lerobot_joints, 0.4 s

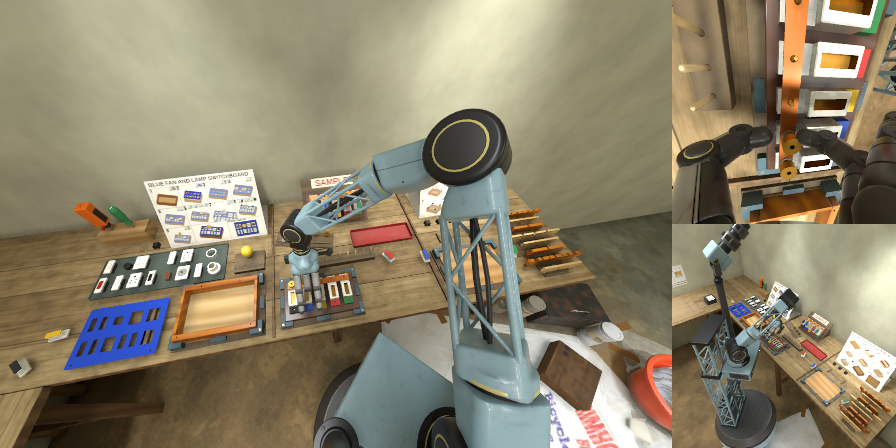R joints -33 53 50 112 -46 49 -117, 233 543 55, -12 -13 -98, -69 -70 18, 28, tips 0 -26 158, 30 125 157, 0 25 161, -30 124 157. Torso joints 540. Base. Head 35 52. Camera 3 253 864, 50 35 -79, 58 -82 0
{"j1.pos": -32.8, "j2.pos": 53.0, "j3.pos": 49.6, "j4.pos": 111.7, "j5.pos": -46.1, "j6.pos": 49.2, "j7.pos": -116.5, "grip.pos": 18, "thumb_x.pos": 0.0, "thumb_y.pos": -25.7, "thumb_z.pos": 158.0, "index_x.pos": 30.3, "index_y.pos": 124.6, "index_z.pos": 157.1, "middle_x.pos": 0.0, "middle_y.pos": 25.3, "middle_z.pos": 161.0, "ring_x.pos": -30.3, "ring_y.pos": 124.3, "ring_z.pos": 157.2, "t1.pos": 539.7, "forward.pos": 0.0, "left.pos": 0.0, "turn_left.pos": 0.0, "pan.pos": 35.3, "tilt.pos": 52.1}

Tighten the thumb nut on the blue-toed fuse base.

{"j1.pos": -36.3, "j2.pos": 52.6, "j3.pos": 49.9, "j4.pos": 111.8, "j5.pos": -45.8, "j6.pos": 48.6, "j7.pos": -113.0, "grip.pos": 16, "thumb_x.pos": 0.0, "thumb_y.pos": -25.5, "thumb_z.pos": 158.1, "index_x.pos": 30.3, "index_y.pos": 124.0, "index_z.pos": 157.6, "middle_x.pos": 0.0, "middle_y.pos": 22.7, "middle_z.pos": 159.3, "ring_x.pos": -30.3, "ring_y.pos": 124.4, "ring_z.pos": 157.1, "t1.pos": 539.7, "forward.pos": 0.0, "left.pos": 0.0, "turn_left.pos": 0.0, "pan.pos": 35.1, "tilt.pos": 52.1}
